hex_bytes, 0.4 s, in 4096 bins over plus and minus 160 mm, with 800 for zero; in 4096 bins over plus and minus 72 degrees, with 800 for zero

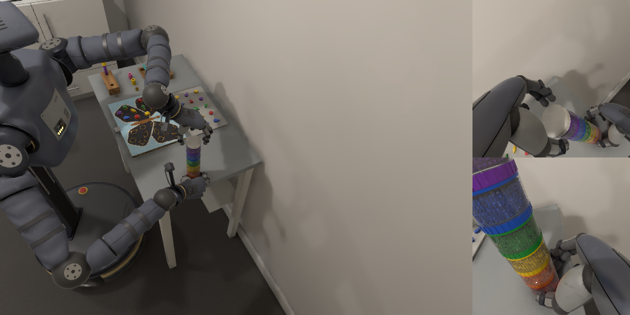R -49 1000 653, -11 65 75, 99 1 14, 40, tips 15 16 124, 24 73 125, 6 70 126, -10 43 56, -22 42 51. L -53 800 664, 0 100 -1, -97 0 -23, 61, tips 15 -9 125, 24 -84 125, 6 -84 126, -10 -40 66, -22 -39 60. Base. Camera 1021, 9 79 60, 99 -11 0

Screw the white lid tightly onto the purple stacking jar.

8017C77FA6167FE98BBC88008008008008008008008008008008008008008008007F17F98007FC7FC2AC5E0800800800800800800800800800800800800800800800800800800
